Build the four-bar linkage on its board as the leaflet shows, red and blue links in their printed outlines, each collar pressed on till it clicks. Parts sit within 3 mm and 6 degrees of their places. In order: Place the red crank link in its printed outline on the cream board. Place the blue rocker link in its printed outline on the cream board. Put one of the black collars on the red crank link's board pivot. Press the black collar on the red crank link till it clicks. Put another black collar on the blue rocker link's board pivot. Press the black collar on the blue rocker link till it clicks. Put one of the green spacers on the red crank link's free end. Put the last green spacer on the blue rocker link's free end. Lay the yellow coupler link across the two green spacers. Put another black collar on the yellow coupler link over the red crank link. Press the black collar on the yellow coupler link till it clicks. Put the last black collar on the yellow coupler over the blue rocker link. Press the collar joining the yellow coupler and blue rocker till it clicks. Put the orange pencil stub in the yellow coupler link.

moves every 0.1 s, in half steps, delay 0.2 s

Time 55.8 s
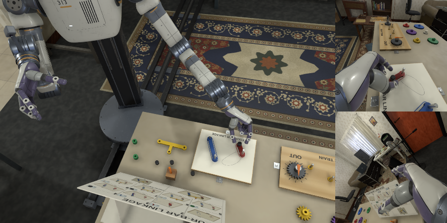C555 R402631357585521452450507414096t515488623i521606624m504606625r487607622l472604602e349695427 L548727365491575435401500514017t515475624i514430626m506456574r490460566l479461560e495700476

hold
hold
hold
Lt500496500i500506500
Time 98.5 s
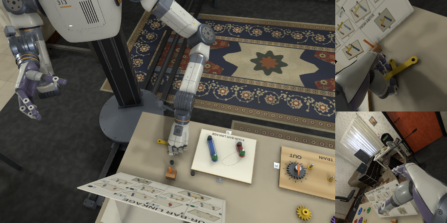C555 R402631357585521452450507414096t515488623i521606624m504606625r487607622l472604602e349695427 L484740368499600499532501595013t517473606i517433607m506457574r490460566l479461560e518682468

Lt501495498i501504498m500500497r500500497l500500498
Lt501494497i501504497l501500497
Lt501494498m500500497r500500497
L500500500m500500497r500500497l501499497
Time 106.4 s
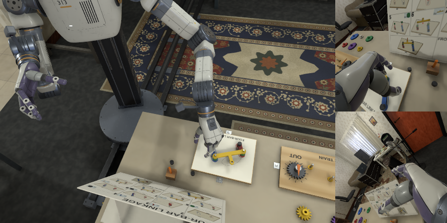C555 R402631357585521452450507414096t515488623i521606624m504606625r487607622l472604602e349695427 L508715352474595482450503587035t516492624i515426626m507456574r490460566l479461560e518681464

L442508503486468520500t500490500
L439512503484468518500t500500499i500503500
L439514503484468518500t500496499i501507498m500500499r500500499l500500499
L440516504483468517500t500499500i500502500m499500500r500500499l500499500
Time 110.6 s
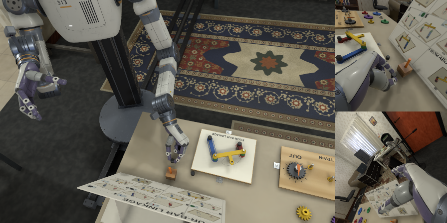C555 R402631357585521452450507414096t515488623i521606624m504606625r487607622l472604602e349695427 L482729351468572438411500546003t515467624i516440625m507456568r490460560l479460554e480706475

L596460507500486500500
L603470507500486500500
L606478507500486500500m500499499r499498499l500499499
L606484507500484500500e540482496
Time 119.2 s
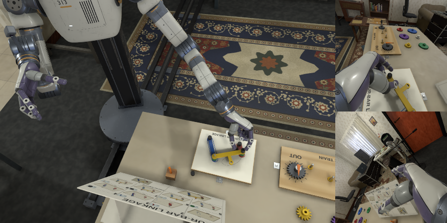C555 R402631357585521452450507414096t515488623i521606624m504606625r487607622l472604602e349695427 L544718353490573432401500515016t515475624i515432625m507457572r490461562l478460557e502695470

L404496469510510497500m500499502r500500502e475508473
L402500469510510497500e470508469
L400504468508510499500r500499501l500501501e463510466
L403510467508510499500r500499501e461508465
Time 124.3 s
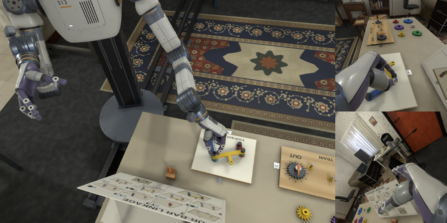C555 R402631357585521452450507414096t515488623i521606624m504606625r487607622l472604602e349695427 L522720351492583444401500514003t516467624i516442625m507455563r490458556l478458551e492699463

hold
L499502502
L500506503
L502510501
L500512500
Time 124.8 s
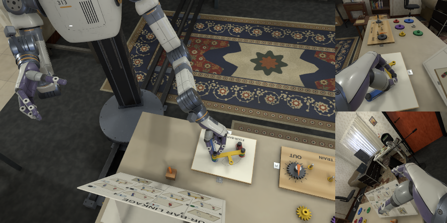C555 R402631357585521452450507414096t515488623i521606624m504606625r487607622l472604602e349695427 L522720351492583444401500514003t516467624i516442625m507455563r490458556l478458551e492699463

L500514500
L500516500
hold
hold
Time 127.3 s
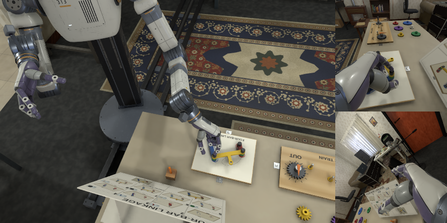C555 R401631358585521452450507414096t515488623i521606624m504606625r487607622l472604602e349695427 L516721352495581442401504513016t515475624i517432625m506456574r490460566l479461560e489701464

L522490496
L538494495i498500500
L531510498i500502499
L513522499i501502499
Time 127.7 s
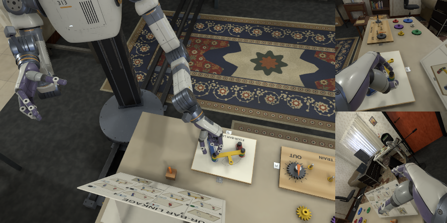C555 R402631357585521452450507414096t515488623i521606624m504606625r487607622l472604602e349695426 L519720351493583444401500514017t515475624i514430626m506457574r490460566l479461560e491700463

L500524500
L500516500
L500510500
hold
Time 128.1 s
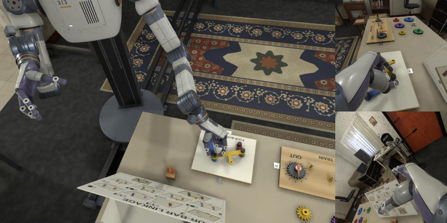C555 R402631357585521452450507414096t515488623i521606624m504606625r487607622l472604602e349695427 L522723351492583444401500514016t515475624i515432625m506457574r490460566l479461560e492700463

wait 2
Lt500495500i500504500
hold
Li500504500
Lt500496500i500505500
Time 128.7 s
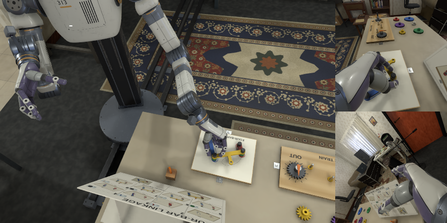C555 R402631357585521452450507414096t515488623i521606624m504606625r487607622l472604602e349695427 L522724351492583444401500514015t515474624i515432625m506457574r490460566l479461560e492700463

Lt500496500
Li500505500
Lt499496500i500505500
Lt500499500i500501500
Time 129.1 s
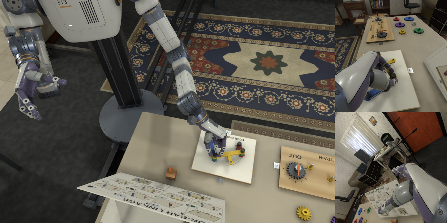C555 R402631357585521452450507414096t515488623i521606624m504606625r487607622l472604602e349695427 L522724351492583444401500514006t516468624i516438626m506457574r490460566l479461560e492700463

Lt500494498i501506498m500500499r500500499l500500499
Lt501489496i502510496m500500497r500500497l500500497
hold
Lt501494498i501505498m500500497r500500497
Lt500495499i500504499m500500497r500500497l501499498
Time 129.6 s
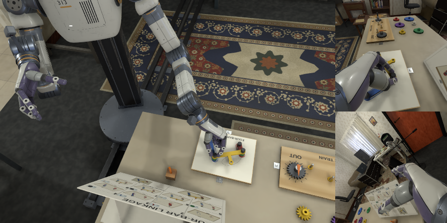C555 R402631357585521452450507414096t515488623i521606624m504606625r487607622l472604602e349695427 L522724351492583444401500514003t515467624i516440625m506456572r490460564l479461558e492700463

Lm500500497l501499498
Lm500500497r500499498l500499498
Lt501495499m500500497r500499498l500499498
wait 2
L504500501
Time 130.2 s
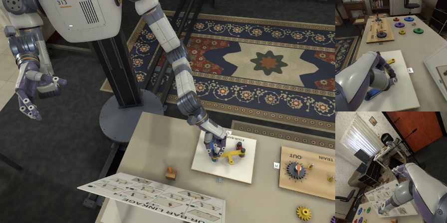C555 R402631357585521452450507414096t515488623i521606624m504606625r487607622l472604602e349695427 L522724351492583444401500514004t515467624i516440625m506456567r490459559l479459554e492700463

L506500502
L504498501
hold
L500496500
hold
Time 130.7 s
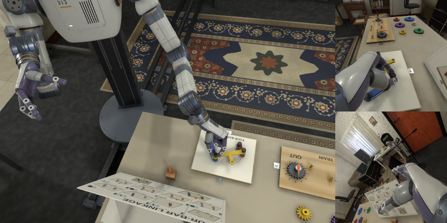C555 R402631357585521452450507414096t515488623i521606624m504606625r487607622l472604602e349695427 L522724351492583444401500514004t516467624i516440625m506456566r490459559l479459553e492700463

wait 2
Lt500497499i500502499
L500502500t500499500i500499500
Lt500502500i500498500
L500498500t500504500i500496500
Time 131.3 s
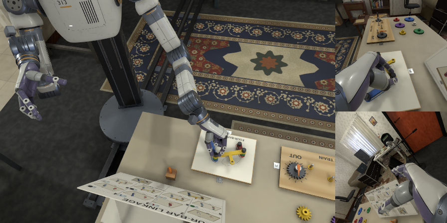C555 R402631357585521452450507414096t515488623i521606624m504606625r487607622l472604602e349695427 L522723351492583444401500514004t515467624i515439625m506456566r490459559l479459553e492700463

L500484500t500508500i500493500m500500502r500500502l500501501
L498466499r500500503l500501504
L489454495t500504500m500500502r500500504l500501504e508492489
L477450491m500500502r499499503l500501504e504494481
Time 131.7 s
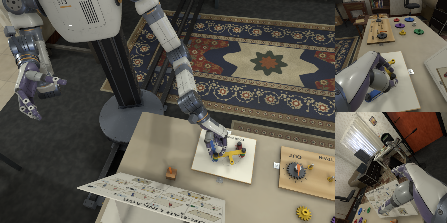C555 R402631357585521452450507414096t515488623i521606624m504606625r487607622l472604602e349695427 L522722351492583444401500514013t515473624i516433625m506456567r491459560l479460554e492700463

L459456485m500500502r500500502e490498476
L448470483m500500502r500500502e480502473
L453488483i500501500m500500502
L467498488m500500502r500500502l501500501
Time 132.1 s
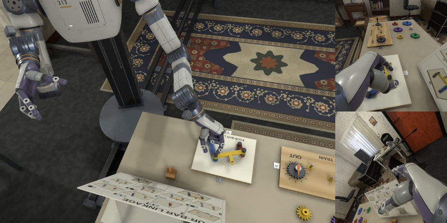C555 R402631357585521452450507414096t515488623i521606624m504606625r487607622l472604602e349695427 L517712349492583444401500514016t515475624i516431626m506456570r490459564l478461559e492699460

Lm500500502r500501501
Lm500500502
L500500500m500500502
Lm500500502
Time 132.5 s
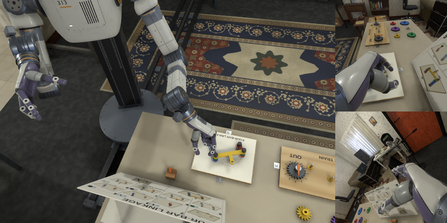C555 R402631357585521452450507414096t515488623i521606624m504606625r487607622l472604602e349695427 L511712347492583444401500514016t515475624i516431626m506456572r490460566l479461560e489699457

hold
Lt500501500i499498500
Lt500509502i499489502
Lt500522502i499476501
Lt500531499i500471499
Lt500528496i501475496
hold
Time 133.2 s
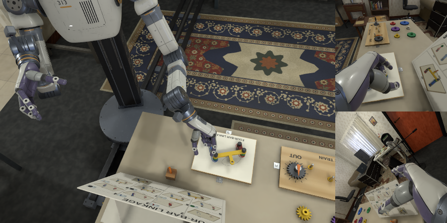C555 R402631357585521452450507414096t515488623i521606624m504606625r487607622l472604602e349695427 L511712347492583444401500514031t515484626i515419627m506456574r490460566l479461560e489699457

Lt500508498
hold
hold
hold
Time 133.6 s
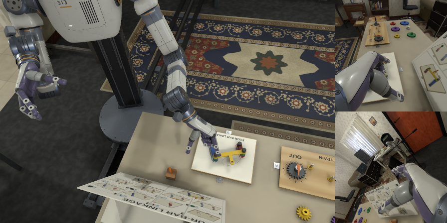C555 R402631357585521452450507414096t515488623i521606624m504606625r487607622l472604602e349695427 L511712347492583444401500514070t515512623i516399625m506456574r490460566l479461560e489699457

L488496496t500495501i499501500
L474490491t500484501i499511500
L458488487t500484499
L450492487t500487495
L449496486t500489488i500509488
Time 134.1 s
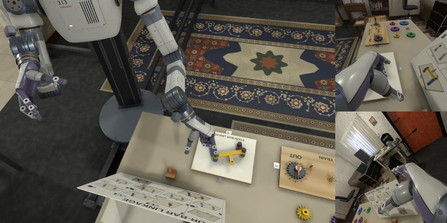C555 R402631357585521452450507414096t515488623i521606624m504606625r487607622l472604602e349695427 L509711346492583444401500514061t515506624i515403626m506456574r490460566l479461560e487699456

L447498484t501489485i501512482
L450500484t501488488i501510484e477500481
L449502486t501487493i502509492e478498482
L449504486i502510499e477498484
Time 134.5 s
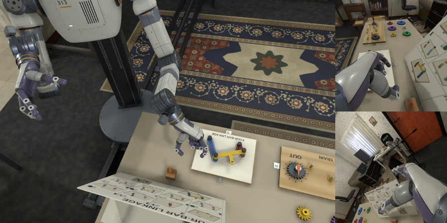C555 R402631357585521452450507414096t515488623i521606624m504606625r487607622l472604602e349695427 L498709343492583444401500514035t516488613i515419615m506456574r490460566l479461560e481700452

L447504484t501490499i501512500e486496482
L447508484t500501499i500500499e497492480
L449510486t500503500i500504500e494494481
L452512485t500500501i500502500e493494483
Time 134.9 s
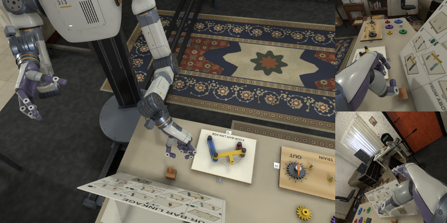C555 R402631357585521452450507414096t515488623i521606624m504606625r487607622l472604602e349695427 L488710340492583444401500514015t517475606i517432608m506456574r490460566l479461560e477700448

L453518486t500501500i501506499m500500499r500500499l500500499e497492483
L465522490t500498500i500502500m500500501r499500500l499500500e498494489
L477522494t500497499m500500501l499500500
L487514498i500502499m500500499l500500499
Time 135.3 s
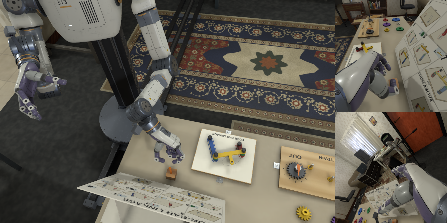C555 R402631357585521452450507414096t515488623i521606624m504606625r487607622l472604602e349695427 L477713337493583444401500513014t517475607i517435608m506457574r490460566l479461560e477698445

L496506499t501496500i500501500m500499500r500500501l501500500
Lt500499499i500503499m500500499r501500500
Lt501498501i500499501m500500501
Lt500498499i500502499m500501500
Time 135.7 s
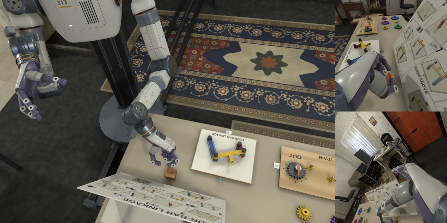C555 R402631357585521452450507414096t515488623i521606624m504606625r487607622l472604602e349695427 L474716336492583444401500514010t517471606i518436607m506456574r490460566l479461559e475698444

L507502500t500499501i500499501m500500501
L518504498
L524516497
L521534498
L513546499
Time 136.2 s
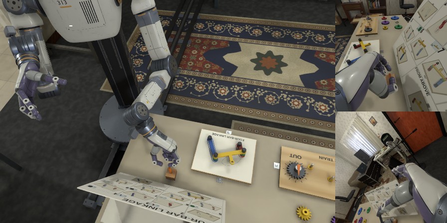C555 R402631357585521452450507414096t515488623i521606624m504606625r487607622l472604602e349695427 L476716336492583444401500514008t517470606i518437608m506457574r491460566l479461559e476698444

L506546499
L501538498
L500530500
L500518500
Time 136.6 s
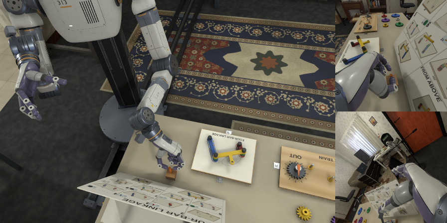C555 R402631357585521452450507414096t515488623i521606624m504606625r487607622l472604602e349695427 L479724336492583444401500514008t517470607i518436608m506457574r491460566l479461559e477699446

L499508502
hold
hold
hold
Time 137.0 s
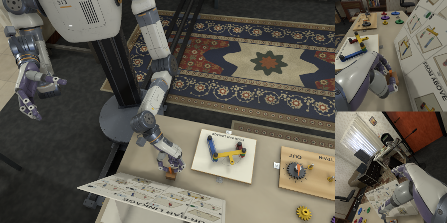C555 R402631357585521452450507414096t515488623i521606624m504606625r487607622l472604602e349695427 L479728336492583444401500514008t517470607i518436608m506457574r491460566l479461559e476699447

Lt500495500i500505500
hold
Li500506500
Li501506500
Li501506500
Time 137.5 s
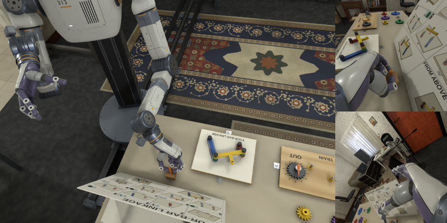C555 R402631357585521452450507414096t515488623i521606624m504606625r487607622l472604602e349695427 L479728336492583444401500514002t517466607i518440608m506457574r491460566l479461559e476699447

Lt500499499i501506499
Lt500501499i500501499
Lt500498498i500502498m500500498r499499499l500500499
Lt501497498i501503498m500500497r500500497l500500497
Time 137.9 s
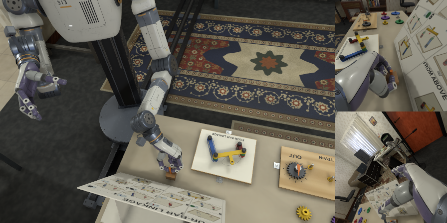C555 R402631357585521452450507414096t515488623i521606624m504606625r487607622l472604602e349695427 L479728336492583444401500514000t517465607i519446609m506457574r491460566l479461559e476699447

Lt501496498i501504498m500500497
Lm500500497r500500497
Lm500500497r500500497l501499498
Lm500500497r500500497l501499498
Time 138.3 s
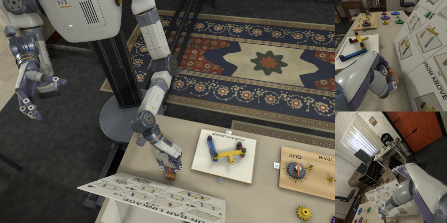C555 R402631357585521452450507414096t515488623i521606624m504606625r487607622l472604602e349695427 L479728336492583444401500514000t518465605i519446608m506457571r490460563l479461557e476699447

Li500504498m500500497r500500497l501499498
Lm500500497r500499498l500500498
L500498500
L500486500m500499498r499499499l500499498
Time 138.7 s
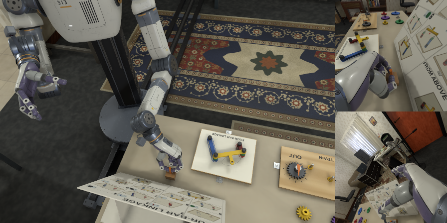C555 R402631357585521452450507414096t515488623i521606624m504606625r487607622l472604602e349695427 L479728336492583444401500514000t518465606i519446608m506456567r491460559l479460554e476699447

L500472500e507494493
L501464498m500499498r500499499l500499499e510492490
L503462500
L518462503500498500500
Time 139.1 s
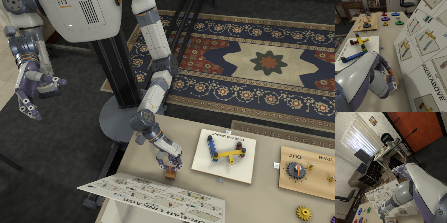C555 R402631357585521452450507414096t515488623i521606624m504606625r487607622l472604602e349695427 L479724336492583444401500514000t518465606i519446608m507455565r490459558l479459552e477699447

L539460504500496500500
L570464508500494500500
L593472510500492500500
L607480512500492500500e552486510
